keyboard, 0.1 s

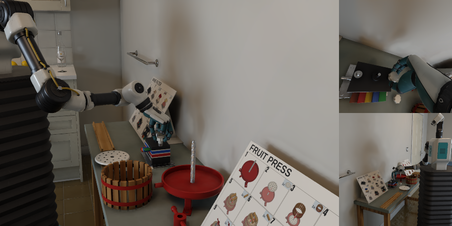R -32 477 1302, -1 100 1, 100 1 -9, 26, tips 15 26 124, 25 67 126, 6 67 125, -10 42 56, -22 41 51. Base. Camera 596, 0 27 96, 100 -1 0

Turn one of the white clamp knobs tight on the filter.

> e11 x15
